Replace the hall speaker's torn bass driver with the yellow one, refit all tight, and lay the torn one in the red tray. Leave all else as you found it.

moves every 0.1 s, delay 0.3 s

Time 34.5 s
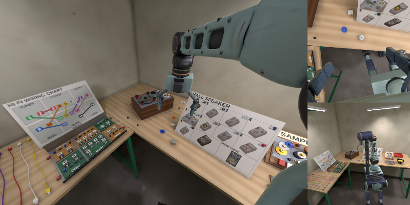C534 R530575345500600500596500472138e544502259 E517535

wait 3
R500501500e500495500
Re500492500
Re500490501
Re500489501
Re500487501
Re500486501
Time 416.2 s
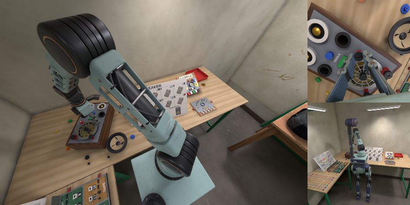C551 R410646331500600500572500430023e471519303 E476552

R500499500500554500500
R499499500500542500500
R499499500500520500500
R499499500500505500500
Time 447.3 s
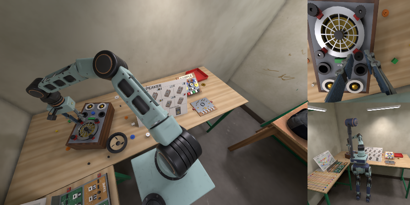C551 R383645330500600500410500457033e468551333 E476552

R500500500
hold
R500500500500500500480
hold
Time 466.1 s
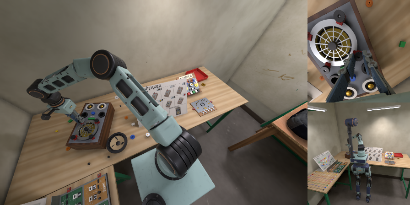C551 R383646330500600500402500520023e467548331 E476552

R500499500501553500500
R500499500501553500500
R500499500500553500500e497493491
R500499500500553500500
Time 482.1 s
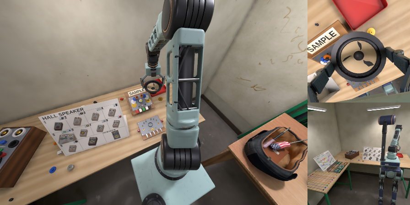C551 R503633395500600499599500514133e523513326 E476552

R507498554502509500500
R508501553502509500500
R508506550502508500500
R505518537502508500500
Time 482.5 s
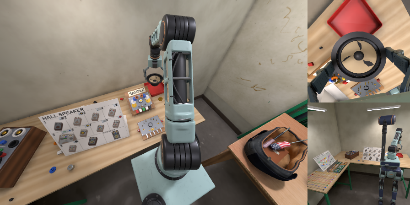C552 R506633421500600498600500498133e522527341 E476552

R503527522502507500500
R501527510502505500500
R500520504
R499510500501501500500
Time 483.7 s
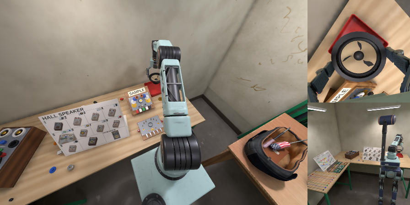C552 R509648441500600500598500482133e520554356 E476552

R501530500
R500525500
R500518500
R500511500
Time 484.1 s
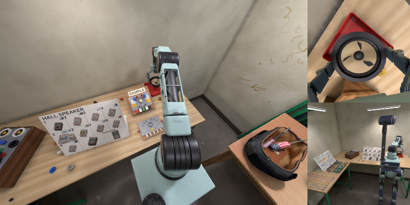C552 R510661441500600500598500482133e520561359 E476552

R500504500
hold
hold
hold
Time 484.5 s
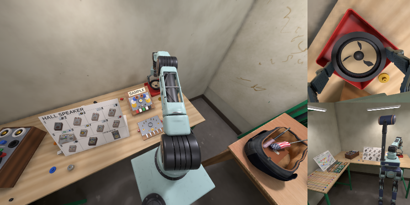C552 R510669442500600500598500482133e520567360 E476552

hold
hold
R500499500500500500510
hold
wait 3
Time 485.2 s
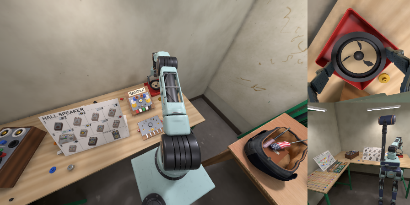C552 R510669442500600500598500482133e520567360 E476552

hold
R500497499
R500489499
R500477499
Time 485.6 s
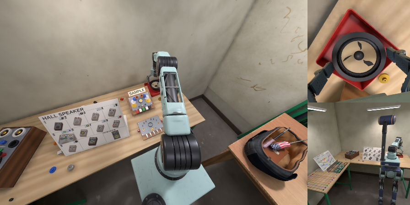C551 R510668442500600501598500482138e520567360 E476552

R500467500
R500462500
R500459500
R500463499
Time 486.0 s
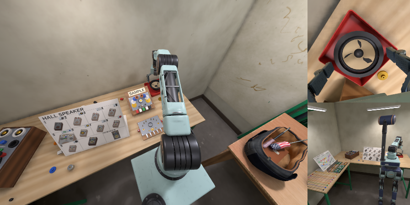C551 R510663442500600501598500482138e520563359 E476552

R500470499
R500481500
R500491500
hold
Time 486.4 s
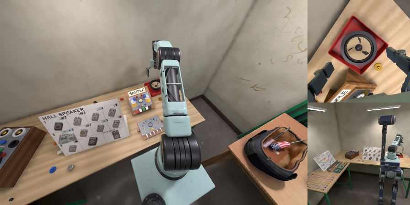C551 R510648442500600501598500482138e520555357 E476552

hold
hold
hold
hold
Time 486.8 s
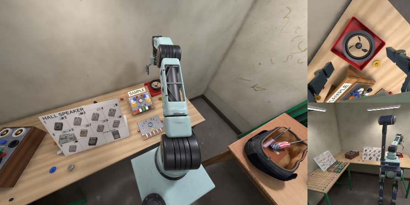C551 R510641441500600500598500482138e520553356 E476552

hold
hold
hold
hold
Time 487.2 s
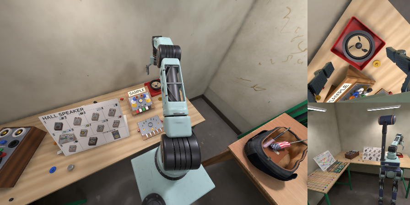C551 R510641441500600500598500482138e520553356 E476552

hold
hold
hold
hold
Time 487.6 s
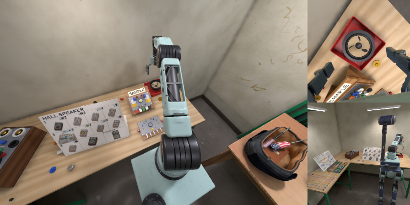C551 R510641441500600500598500482138e520553356 E476552

done
